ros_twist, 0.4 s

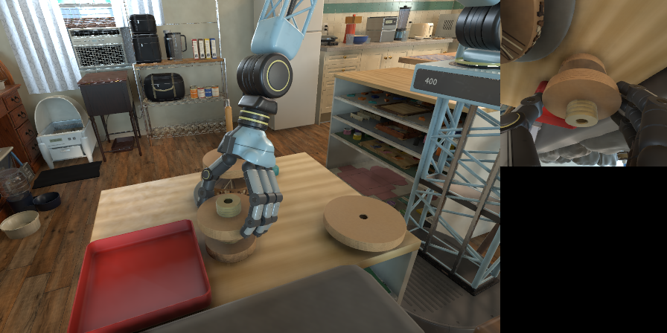R 821 37 85, 38 20 -90, -47 88 0, 126, tips 0 -79 175, 30 65 178, 0 71 178, -30 65 178. Base. Camera 962 481 431, -34 -82 -46, -91 40 -3

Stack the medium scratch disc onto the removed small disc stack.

twist: {linear: {x: 0.000, y: 0.000, z: 0.104}, angular: {x: 0.00, y: 0.00, z: 0.00}}
gripper: {position: 0.147}
thumb: {thumb_x: 0.000, thumb_y: -0.020, thumb_z: 0.001}
index: {index_x: 0.000, index_y: 0.042, index_z: 0.001}
middle: {middle_x: 0.000, middle_y: 0.031, middle_z: 0.000}
ring: {ring_x: 0.000, ring_y: 0.041, ring_z: 0.000}
cmd_vel: {linear: {x: 0.000, y: 0.000}, angular: {z: 0.000}}
